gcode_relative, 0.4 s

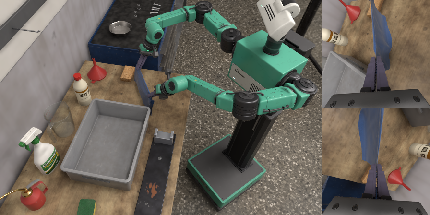R 415 -497 138, 41 -11 -90, 87 -23 43, 2. L 472 -284 138, 21 -62 -76, -87 24 -44, 2. Camera 933 463 1116, -37 -52 -77, -83 56 2

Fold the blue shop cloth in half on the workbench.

T1 G91 G1 X-61.2 Y15.6 Z-31.1 A0.8 B2.8 C0.1 S0.0
T2 G91 G1 X-63.8 Y15.5 Z-30.4 A0.7 B3.6 C0.2 S2.1
